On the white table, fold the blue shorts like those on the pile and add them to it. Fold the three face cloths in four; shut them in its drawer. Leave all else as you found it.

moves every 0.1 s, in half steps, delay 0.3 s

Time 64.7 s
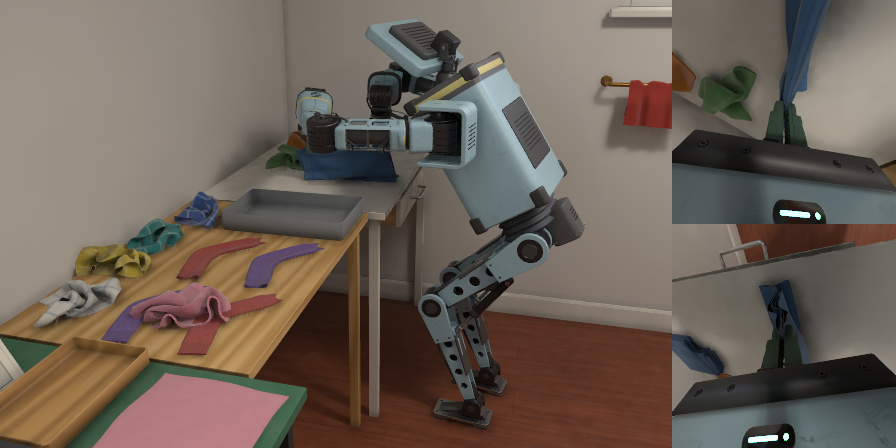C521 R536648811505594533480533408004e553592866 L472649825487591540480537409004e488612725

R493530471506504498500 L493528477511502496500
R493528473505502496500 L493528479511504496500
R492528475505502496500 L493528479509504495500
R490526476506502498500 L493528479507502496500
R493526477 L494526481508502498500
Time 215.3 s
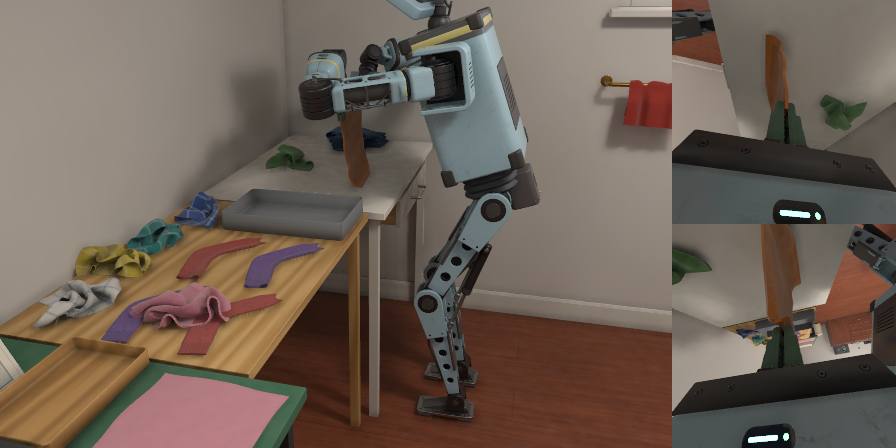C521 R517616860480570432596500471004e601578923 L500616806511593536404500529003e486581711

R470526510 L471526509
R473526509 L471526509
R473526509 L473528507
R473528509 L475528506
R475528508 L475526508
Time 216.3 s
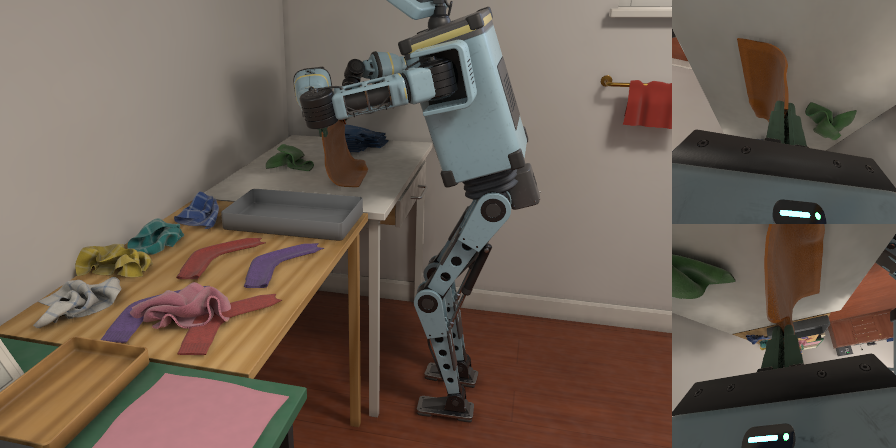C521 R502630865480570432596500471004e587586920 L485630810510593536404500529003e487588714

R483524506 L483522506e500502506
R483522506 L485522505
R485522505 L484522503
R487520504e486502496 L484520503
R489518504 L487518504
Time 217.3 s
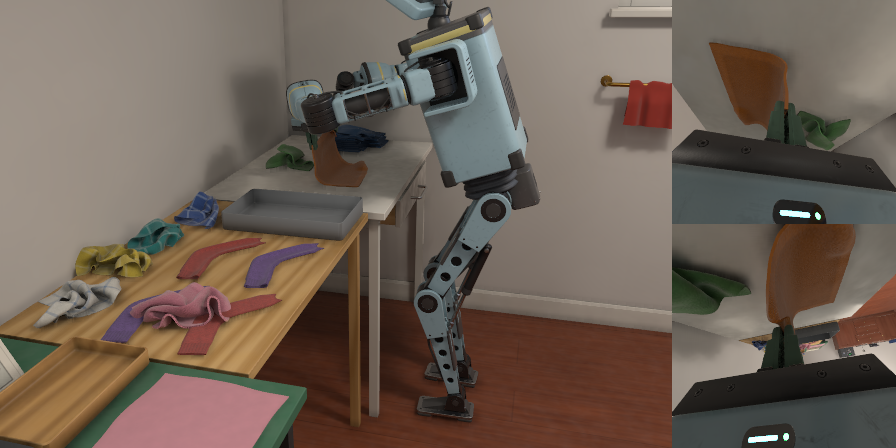C521 R494641867480571432596500471004e580591917 L477641813510593536404499528003e487592717

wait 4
R502490499 L504490499
R506480498 L506478498
R508472499 L506470498
R508470499 L508468498
R508468498 L509466495499502498500
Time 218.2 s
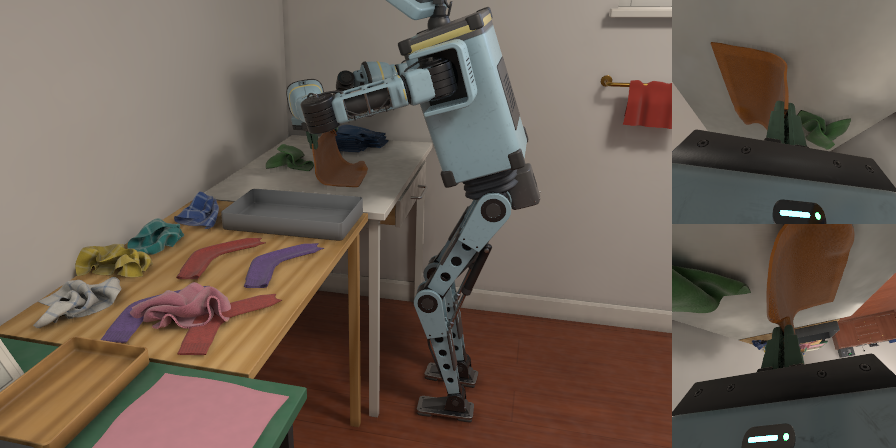C521 R494639867479571432596500471004e581590918 L478638812510593536404499529003e487591716

R510466497 L507464496
R510462497 L508460498
R508462499 L508460498
R508462498 L508458498
R508462498 L508458498e497474499
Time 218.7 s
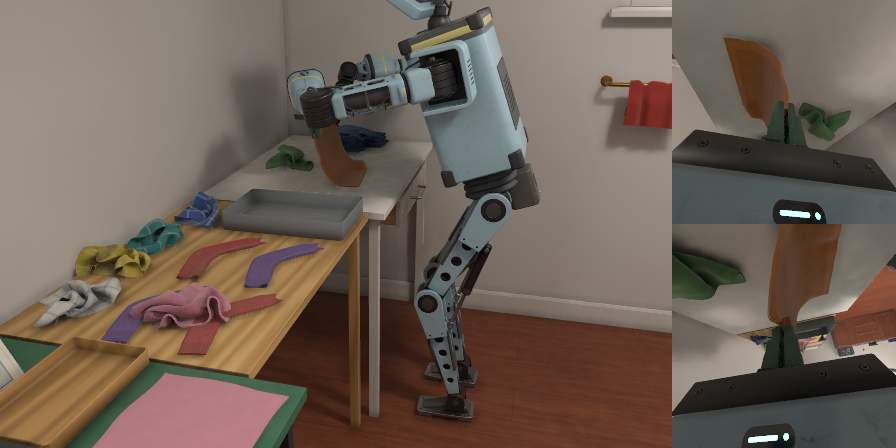C521 R497629866479571432596500471004e583586919 L480629812511593536404500529003e486587716

R508462498 L506458498e497472499
R506462498 L506460498
R506464500 L506464498
R506464500 L504460499
R506466498 L504462499
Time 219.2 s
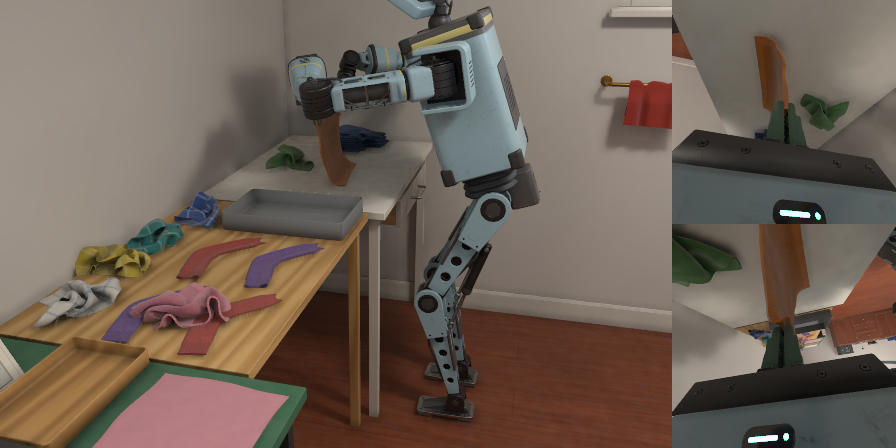C521 R498619866479571432596500471004e585583920 L482617811511593536404500529003e485581715

R503468497 L504466499
R502472499 L504470499
R502478499 L502476499
R502488499 L500486500
hold
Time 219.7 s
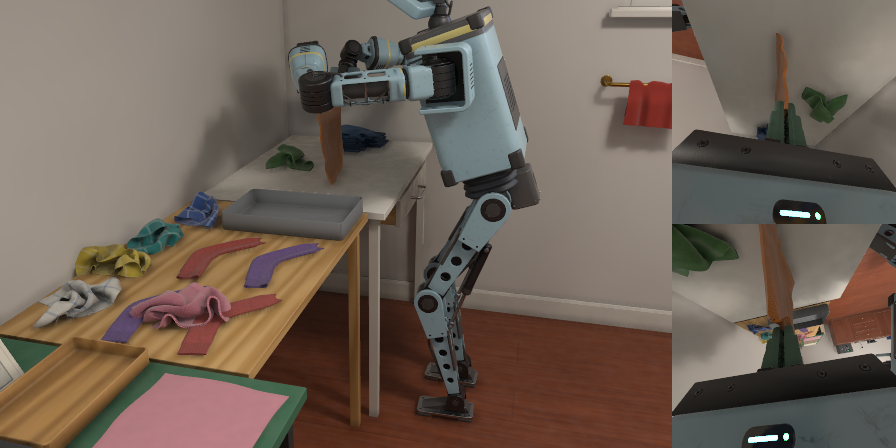C521 R500610865479571432596500471004e585580920 L483608810511593536404500529003e485576716

R500500500
hold
hold
hold
hold
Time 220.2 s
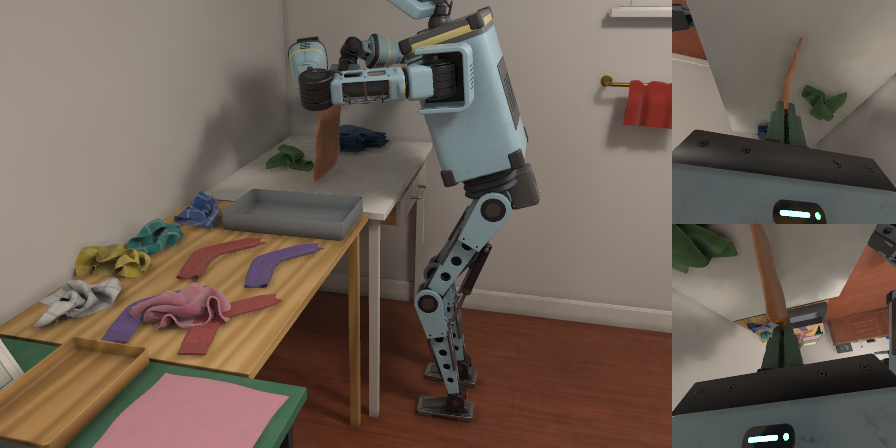C521 R500608865479571432596500471004e585580920 L483606810511593536404500529003e485575716

R513508496503498501500 L515508495501500502500
R529518493503498503500 L531518492501500504500
R537522490501500504500 L537522490501500504500
R535522491499500504500 L535522491501500504500
R533522491502498506500e538492507 L532524489501500504500
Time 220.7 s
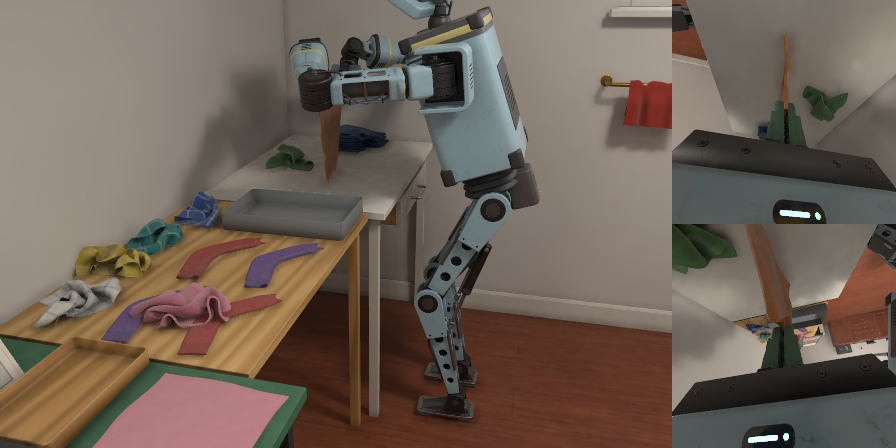C521 R503610864479571433596501471004e588580921 L486608810510593536404499529003e485576715

R533524491 L532524489501500504500e501506485
R532524489501500504500 L534522489
R535524491 L535520491501500504500
R535524491501500502500 L537524490
R535524491 L534524489501500502500
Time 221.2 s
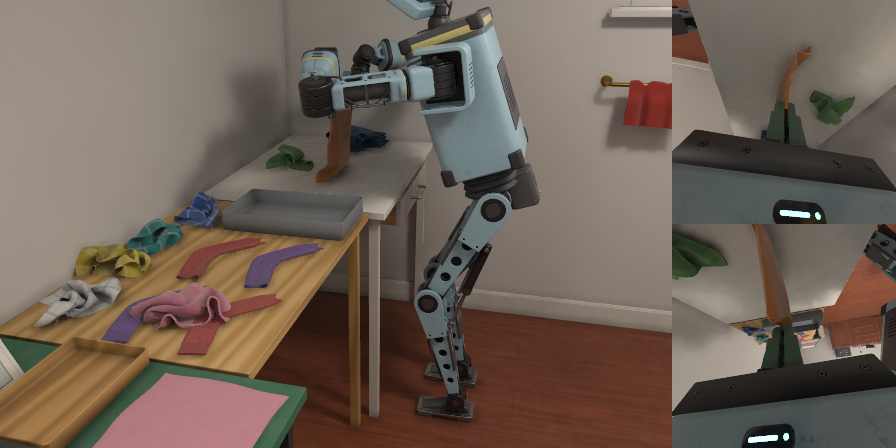C521 R512616862476571434596506471004e598579922 L496614807506592538404495529003e485579711

R533526491501498502500 L532526489501500502500
R530528490501498504500 L532526489
R529528491 L530528490
R529528493500500500500 L527528491
R527530493499500496500 L527530493
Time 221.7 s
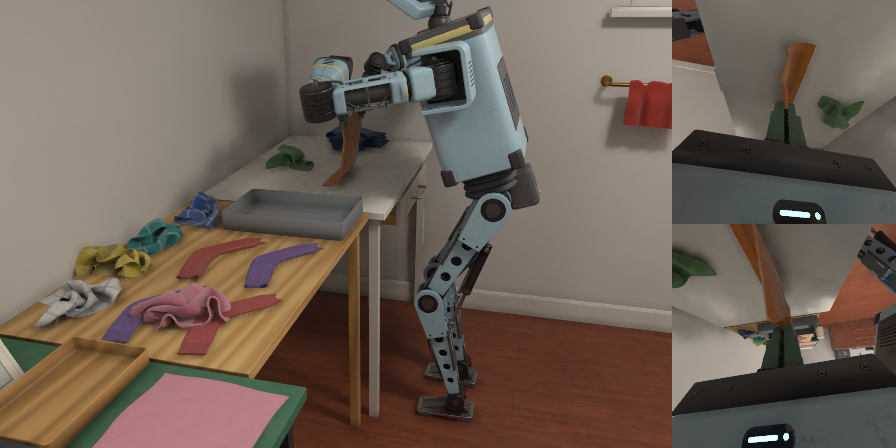C521 R521623859475571434596508472004e607577923 L505621804504592538404493528003e486583708

R525532494 L527532493499502496500
R525534492501500496500 L525532492498500494500
R525536492500500494500 L525534492498500494500
R523536494498500494500 L525536492499500496500
R522538495499500496500 L523538493499500496500
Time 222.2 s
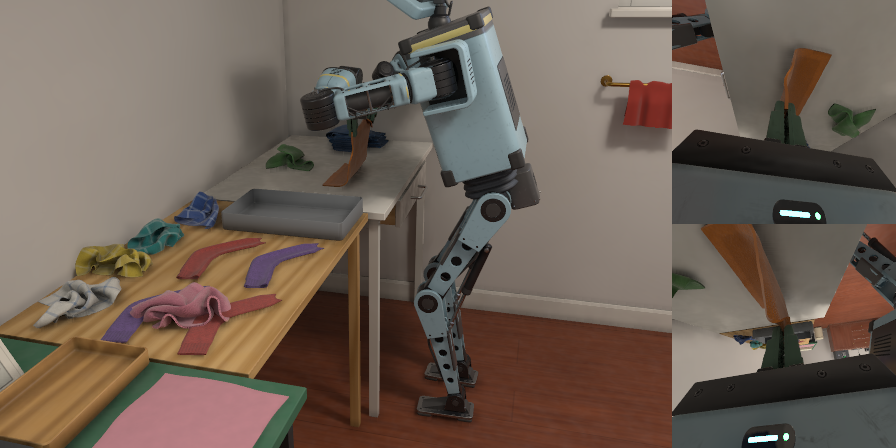C521 R529632857476571434596506471004e612577922 L513629802506592537404495528003e488589707

R522540495499500496500 L521538493498502494500e505516496
R520536496498500494500 L519536494
R510522499 L510522497499500498500
R504508499 L504508499
hold
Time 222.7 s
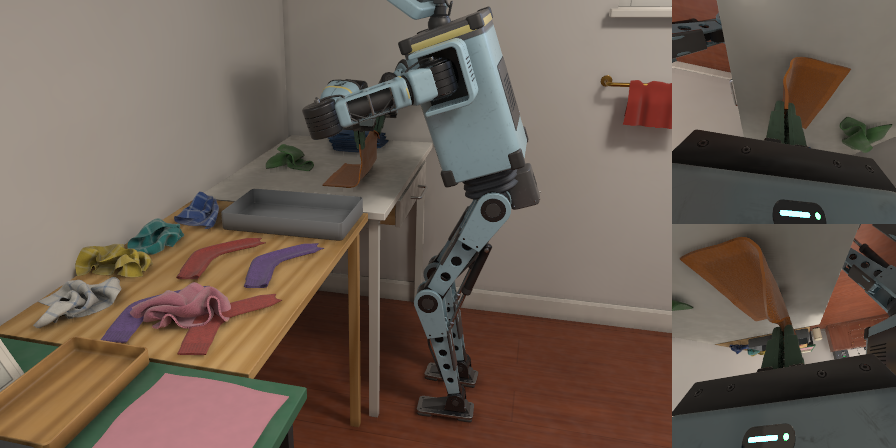C521 R535642855479571432596501471004e613579922 L519640800510593536404500529003e489595706

hold
hold
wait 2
R490502503501498496500 L490502503499500496500
R483506506499498492500 L483506506497500490500
R481508506498500488500 L480508509496502489500
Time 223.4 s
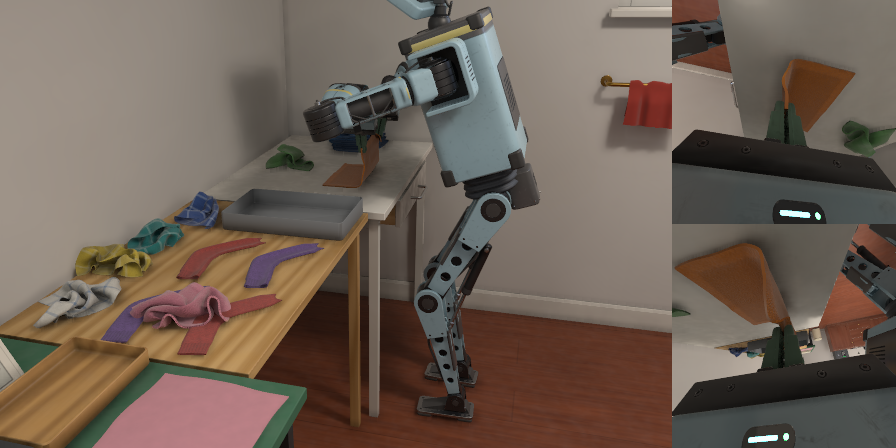C521 R535643855479571432596500471004e613579922 L519641800511593536404500528003e489595706

R479510507498500488500 L478510509496502489500
R477510507498500486500 L475512508496502489500
R477512507498502486500 L475512508496502487500
R475512508499502485500 L473514509495500485500
R473514509499500484500e459514497 L473518507495500485500
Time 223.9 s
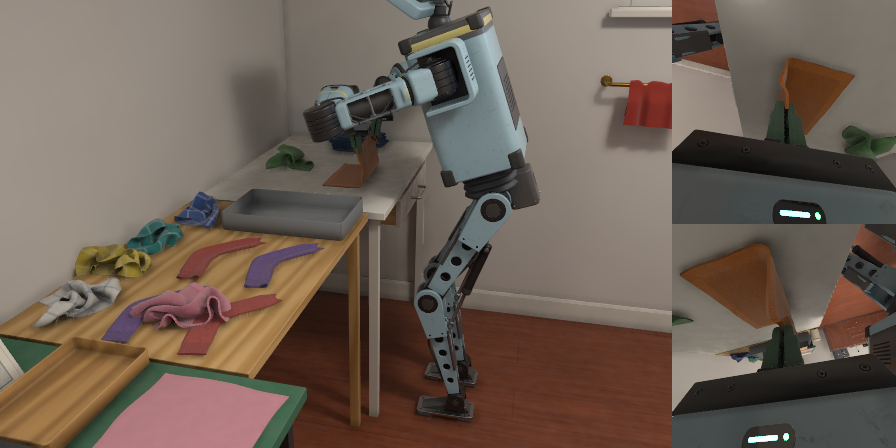C521 R531645857486572432595491472004e605583922 L514643802519592533405509529003e490596707

R473516509497500484500e456514495 L475520506495500485500
R475518508497500484500 L475520508497500484500
R475522508499498484500 L473522509497500484500
R473522507499498484500 L473522509498500486500
R475524506499500484500 L475526508497498484500
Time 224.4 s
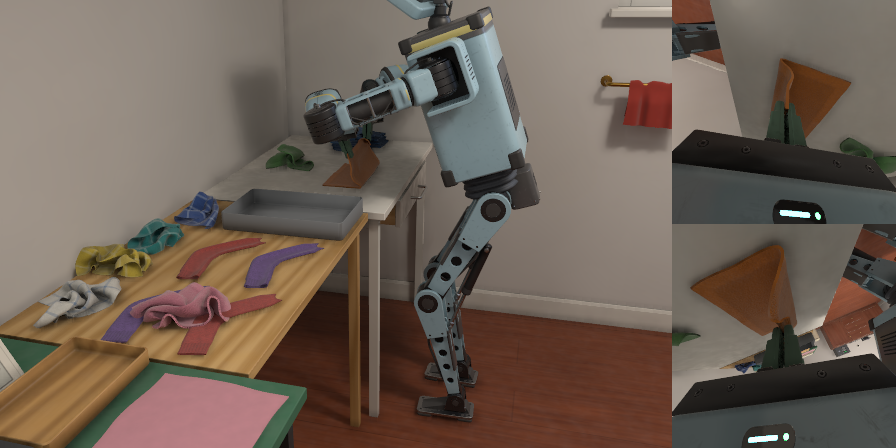C521 R524649859496571430593477471004e595588921 L507648804532590529407524529003e490599711

R475524508499500484500 L475528506497498484500
R475524508499498484500 L477526506497500484500
R477526506499498484500 L477526506497500484500
R478526505499500484500 L479528507498498486500
R479524507499500485500 L481526506498498488500
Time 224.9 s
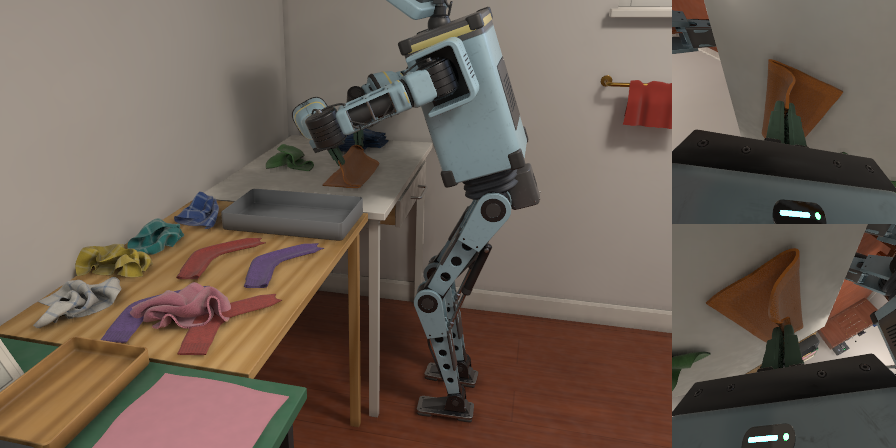C521 R517656861508570429588462472004e582594917 L500654806545585527412538528003e491603716

R481522506498498488500 L481524506498500488500
R483522506499498490500 L482526504496500489500
R483524506499498490500 L484526503497498490500
R485522505499500490500 L485522505497498490500
R489520504501500489500 L487520504497500490500
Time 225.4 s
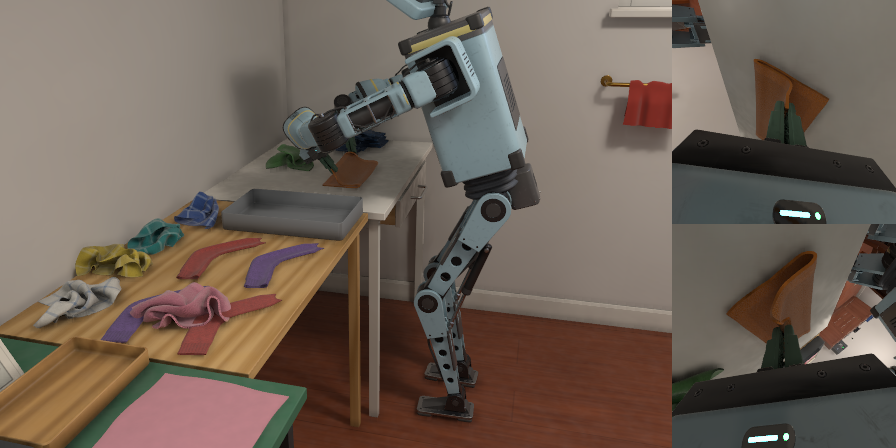C521 R511663862518567428583450474004e572599911 L494662808556579526418550526003e493607724

R490516503499498492500 L489518504498500492500
R492508502
R498504501501500497500
hold
hold
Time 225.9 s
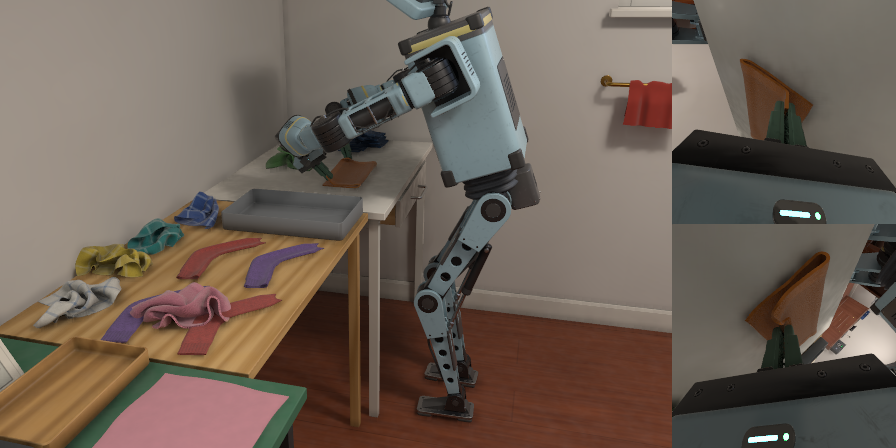C521 R508668864525565428579443476004e565602906 L490667809562575524422557524003e495609731

R497496505500500500518 L498498501499500498519
R496492508498500501520 L494496500502500499521
R493490511 L491494499
R493488511500500500505e491488499 L491492497500500500507
R491486511e489486499 L488488495
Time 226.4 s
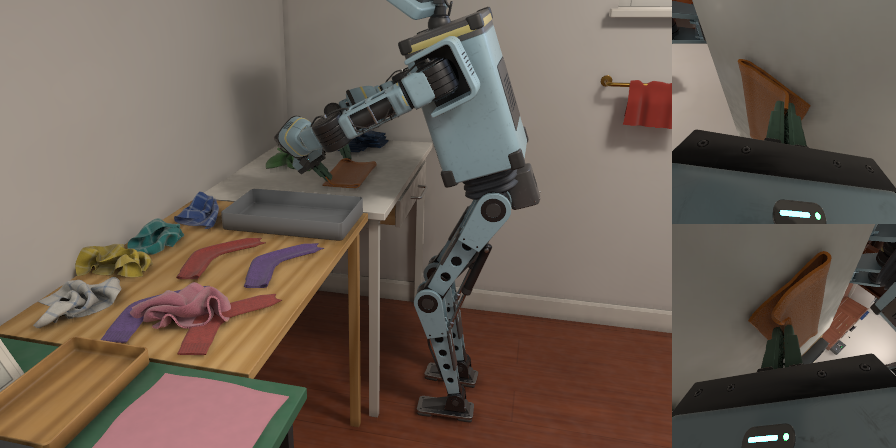C521 R507667864525565428578443475013e565602906 L490667809562574524422558524011e495608731

R490486516 L484486495
R491486518 L483488493
R489482518500500500503 L481484494
R490484516 L483484493
R492488513 L485486494500500500503
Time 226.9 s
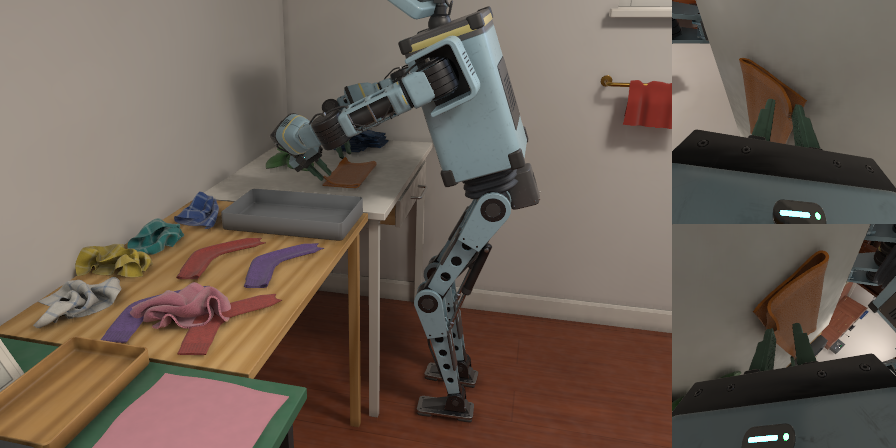C521 R505664868525565428578443476025e563599906 L487664808562574524422557525025e494606731

R494494508 L491492497
hold
R500500500
hold
hold
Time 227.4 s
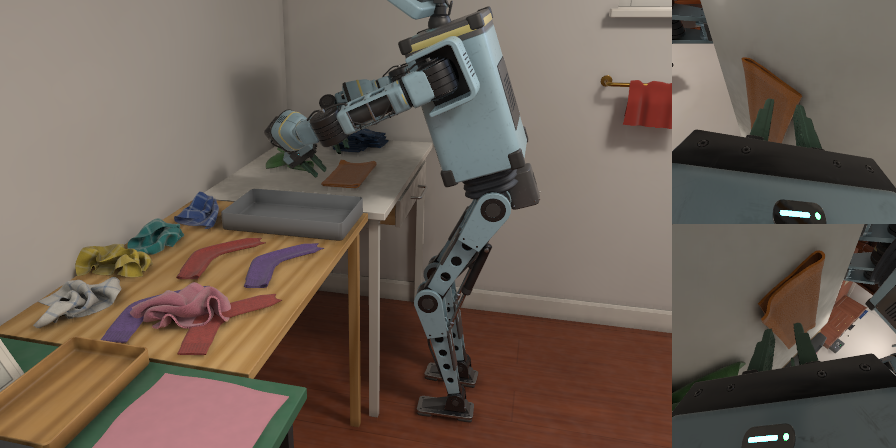C521 R503661871525565428578443476028e561598905 L483661806562574524422557525028e493605731

hold
R499492498506504500500 L498496494503498503500
R501482496511510503503 L497490490506498506503e490494463
R503474491514512504500 L498484486509498508500e491492454
R503474491516514505500 L498484486511496509500
R501472489516514505500 L495482485511496509500
R503474489518514505500 L497484484511496509500
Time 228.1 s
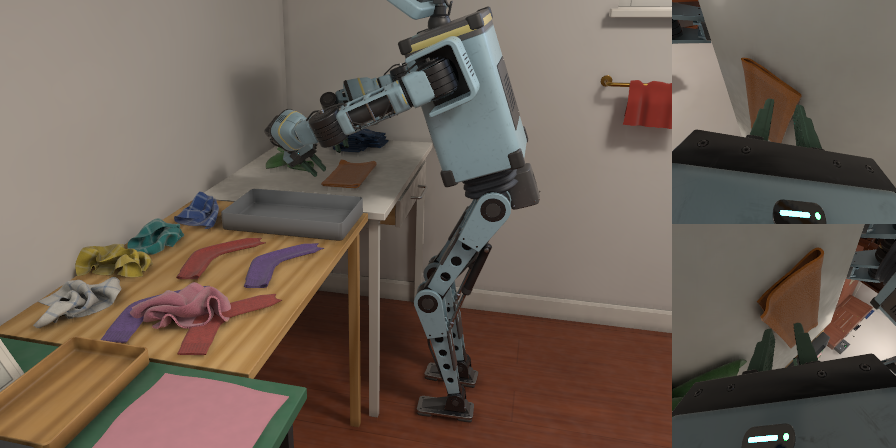C521 R503659870521569431578445469031e565595910 L482660805560576527420554526031e492604725

R502472487518516505500 L497480484514496510500
R503474484520516504500 L498482482514496510504
R503476482522516503503 L498482482512496511500
R503478482523518505500 L498480482513496513500
R502480480523518505500 L498480482514494512500
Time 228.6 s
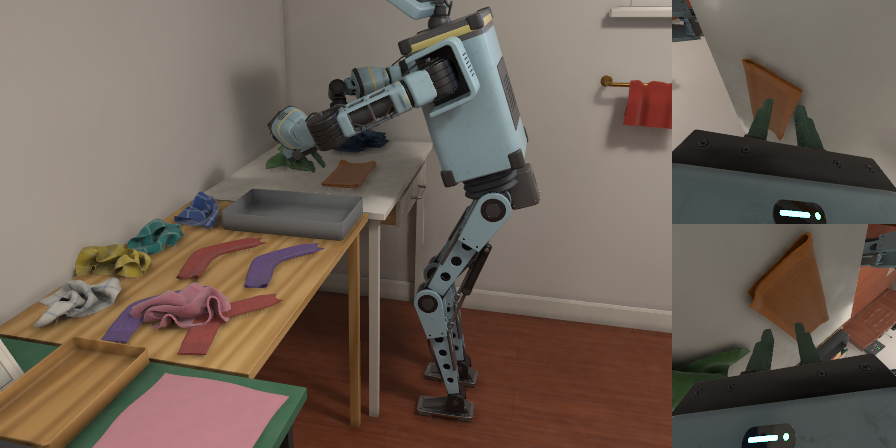C521 R503651867508581442574456449031e573588915 L482654801551577539414543528032e492604711

R504484480523518505500 L498482480514494512504
R503488478523518505500e497478503 L498482480515496514500
R503492476523520505500 L500484479516496512500
R503496472516524503500 L500486479516496510500
R505500469508526499503 L499484477513498506503
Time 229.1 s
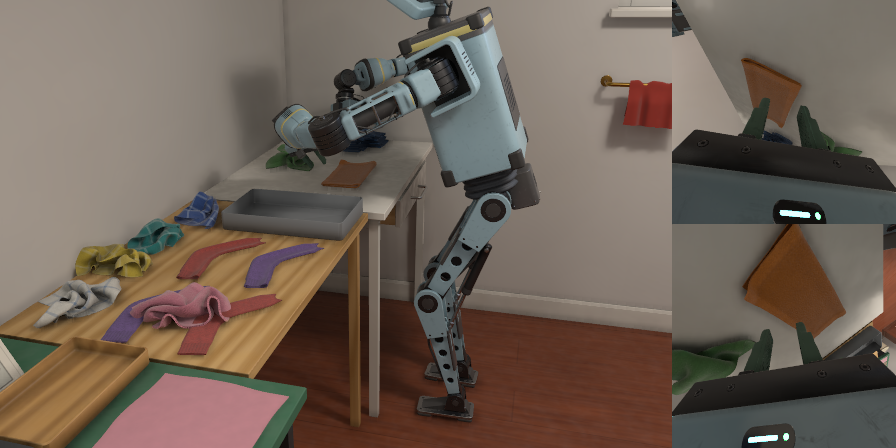C521 R504645862495592461566474429034e575582917 L481649795539577551408528528039e495603697

R503502465503530497500 L501484479510498505500
R505502463501532496500 L501484479510498505500
R506502460501532496500 L503488476512500505500e514492464
R505502456501530496500 L503488476511500503500e516492465
R504504454501530496500 L503486478509500503500
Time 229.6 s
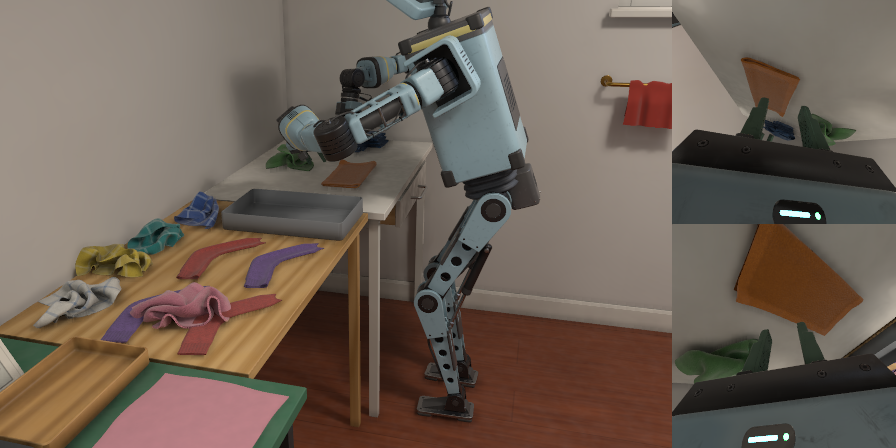C521 R505645853486595474546483413037e571582916 L481645789531573561406517528042e499603685

R504506454500530494500 L503486478510500505504
R504508454500530494500 L505488477509498503500
R504508453501530496500 L505488477509498503500
R505510452501528497500 L504490480509500503500
R504510453501526497503 L505492482509500503500
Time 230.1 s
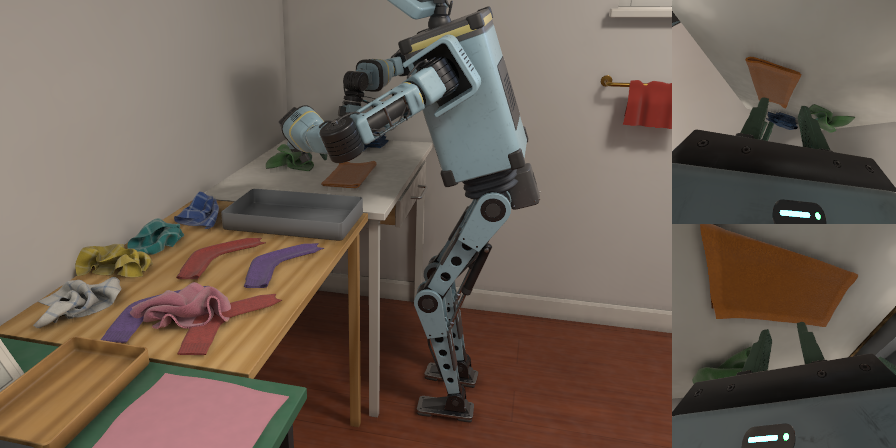C521 R506646841484596478518481403037e563584911 L482641783528567568405510529046e504602676

R502510455501526496500e462510473 L505492482509498503500
R504512454499524496500e463510470 L506492481509500503503
R503514457499524498500 L505494482508500504500
R503514459501522497500 L503494484507500502500
R502514461501520497500 L504496486507500502500
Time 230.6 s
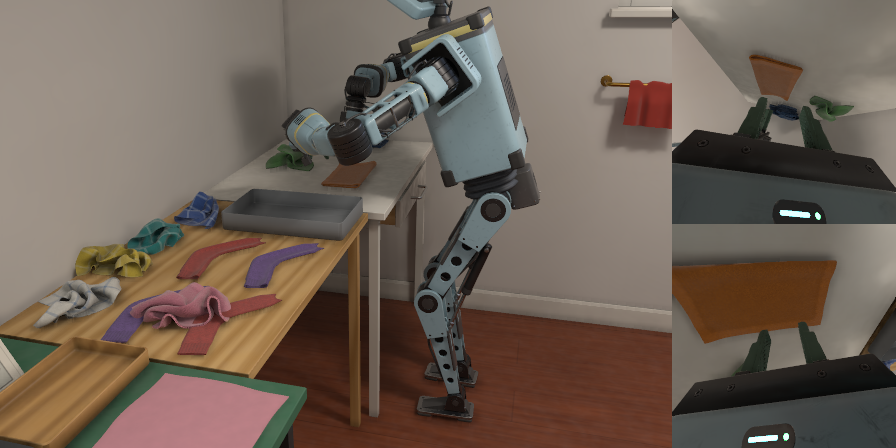C521 R507648828482597484492482402040e553588903 L483638777525562574404504529046e509601669

R502514466499516498500 L504496486507500502500
R502508480499510498500 L503496491
L501500497
R500500500
hold
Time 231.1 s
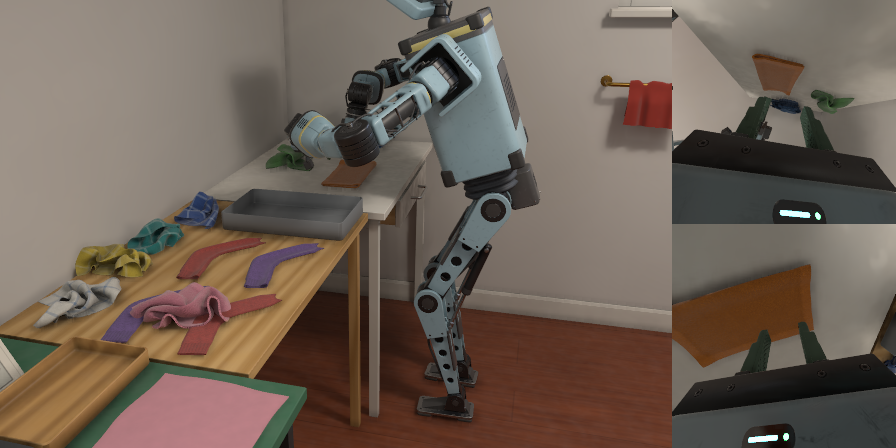C521 R508652818482597487474483405040e546593896 L484637773524557578404500529049e512601664

R499502496
R487512487505500496500
R476524478508500493503
R470534474511498490500
R472542473511498488500
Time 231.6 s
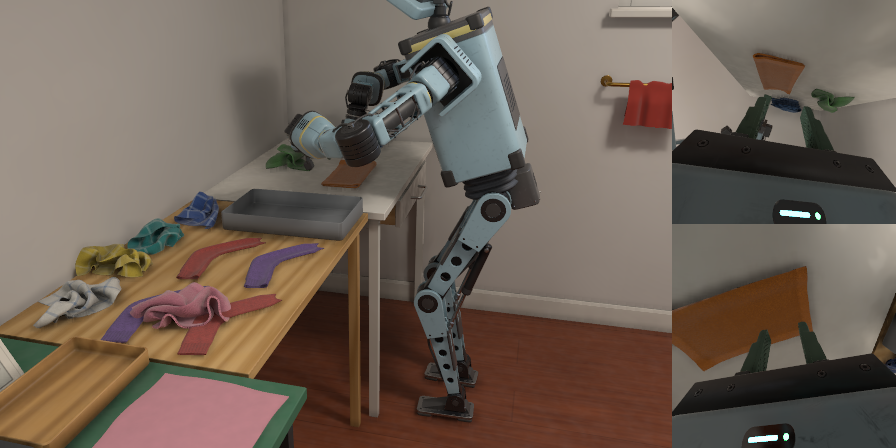C521 R507653817482598488473483405040e544593894 L484637773524557578404500529049e512601664

R479546480511500490500
R486550488510500492500e478514457
R489548493508498493500
R492544496504498494500
R497526499
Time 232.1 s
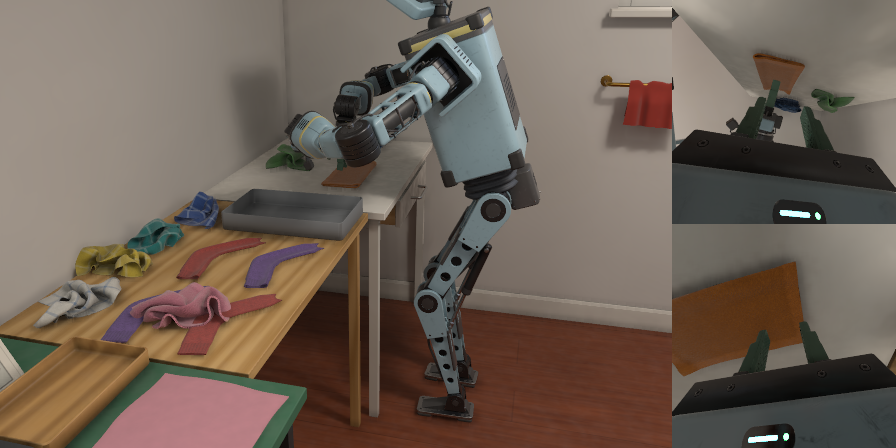C521 R501664810492600498473496404043e536597880 L484637773524557578404500529049e512601664

hold
hold
R500500500
hold
R500504500
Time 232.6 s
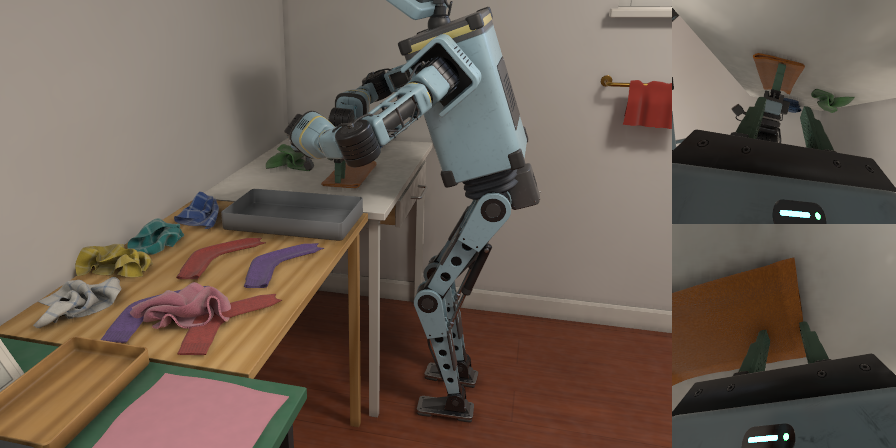C521 R500671810495600501474500403043e535600877 L484637773524557578404500529049e512601664

R500506500
R500506500
R500506500
R500506500
R500506500
R498506501
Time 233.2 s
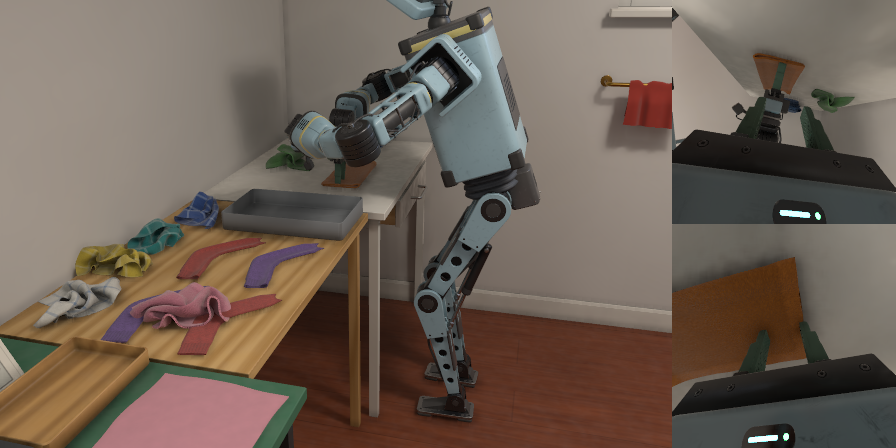C521 R500672810495600501474500403043e535601877 L484637773524557578404500529049e512601664

R498508501500500500496
R500508500
hold
R500506500500500500497
hold
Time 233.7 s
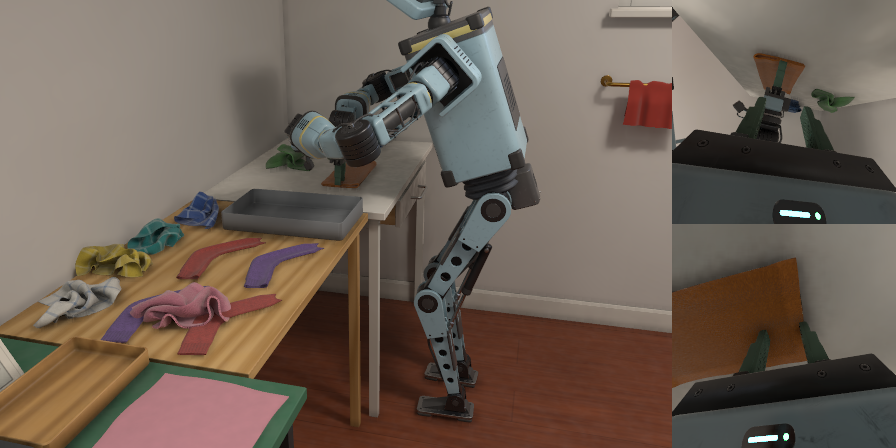C521 R499674810495600501474500403039e535601877 L484637773524557578404500529049e512601664

hold
R500504500500500500496
hold
R500506500500500500494
hold
